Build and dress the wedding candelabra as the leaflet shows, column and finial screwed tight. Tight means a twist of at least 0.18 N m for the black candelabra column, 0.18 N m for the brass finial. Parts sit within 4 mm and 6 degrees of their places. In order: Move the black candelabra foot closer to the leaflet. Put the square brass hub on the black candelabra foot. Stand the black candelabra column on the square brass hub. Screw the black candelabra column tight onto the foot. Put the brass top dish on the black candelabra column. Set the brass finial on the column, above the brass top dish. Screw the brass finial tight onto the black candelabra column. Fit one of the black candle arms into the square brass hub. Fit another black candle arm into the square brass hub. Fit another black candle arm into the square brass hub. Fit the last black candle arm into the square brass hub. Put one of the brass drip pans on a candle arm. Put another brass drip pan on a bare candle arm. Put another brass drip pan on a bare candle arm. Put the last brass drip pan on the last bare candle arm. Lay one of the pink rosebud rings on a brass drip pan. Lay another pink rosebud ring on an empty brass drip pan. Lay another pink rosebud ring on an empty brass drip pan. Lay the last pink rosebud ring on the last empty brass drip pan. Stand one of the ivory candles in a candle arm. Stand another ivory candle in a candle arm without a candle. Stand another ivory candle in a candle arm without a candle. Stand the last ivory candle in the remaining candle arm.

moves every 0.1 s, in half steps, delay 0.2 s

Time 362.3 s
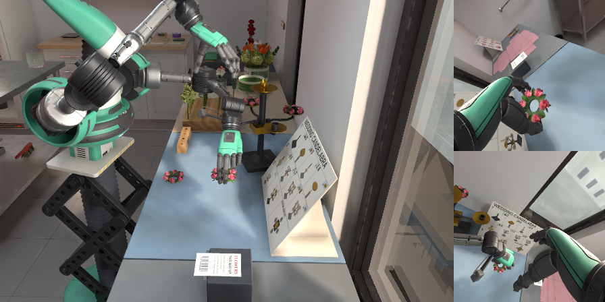C527 R492562506500600500597500476096t515488623i521606624m504606625r487607622l472604602e428552447 L500644503501600497512503599076t515499624i524406625m506410625r490459559l478459554e477598607

L519442598502508501500e480478564
L519444598502508501500e477482560
L519444598503506499500
L520444599503506499500
L520448599502508501500
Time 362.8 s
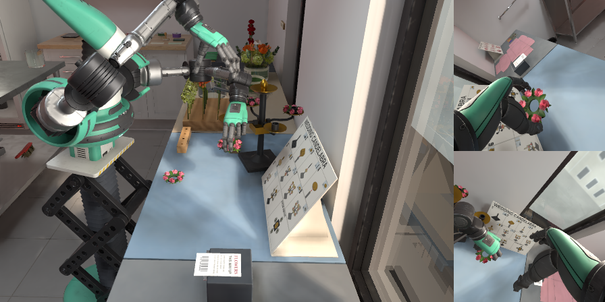C527 R492562506500600500597500476096t515488623i521606624m504606625r487607622l472604602e428552447 L505629528501600497518503598076t515499624i524406625m506410625r490459559l478459554e472593625

L522450600500508500500
L521452602500508500500e474484539
L520456601502506501500e473482538
L518468591502506501500
L515486574
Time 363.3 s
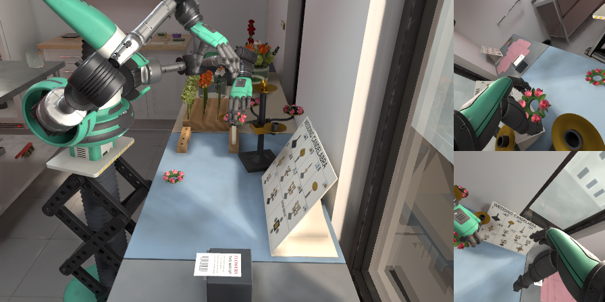C527 R492562506500600500597500476096t515488623i521606624m504606625r487607622l472604602e428552447 L510615554502600497524502597076t515499624i524406625m506410625r490459559l478459554e465590637

L508494542500504500500
L504498515
hold
hold
hold
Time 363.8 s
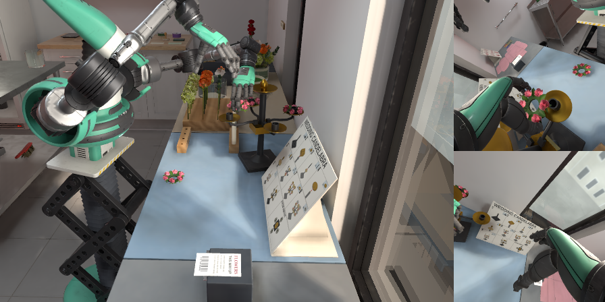C527 R492562506500600500597500476096t515488623i521606624m504606625r487607622l472604602e428552447 L513611569502600497527502596076t515499624i524406625m506410625r490459559l478459554e461588642

L500500500
hold
hold
L484506510495500497500
L470512521490500493500
L456516532487500491500
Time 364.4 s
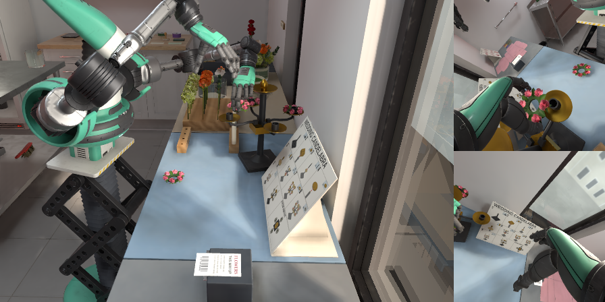C527 R492562506500600500597500476096t515488623i521606624m504606625r487607622l472604602e428552447 L513611569502600498527502596076t515499624i524406625m506410625r490459559l478459554e461588642

L452520534485500490500
L467526522487500494500
L487528503493500496500
L500522491
L504514491
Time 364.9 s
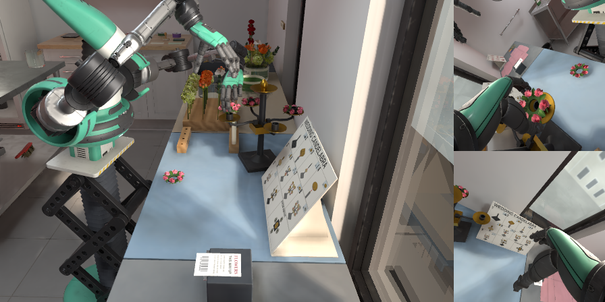C527 R491562507500600500597500476096t515488623i521606624m504606625r487607622l472604602e428552447 L503617575509599486528511595076t515499624i524406625m506410625r490459559l478459554e448591655

L504510493502500501500
L503508495505500503500
L503506495513500509500
L504506495522500513500
L504504495518500509500
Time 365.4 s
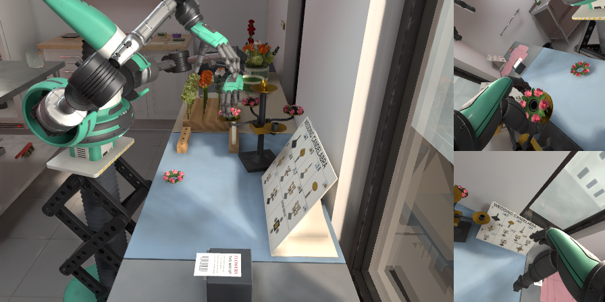C527 R492562506500600500597500476096t515488623i521606624m504606625r487607622l472604602e428552447 L504620573508599487528510596076t515499624i524406625m506410625r490459559l478459554e449592654

hold
hold
Lt499493501i500505501
hold
hold
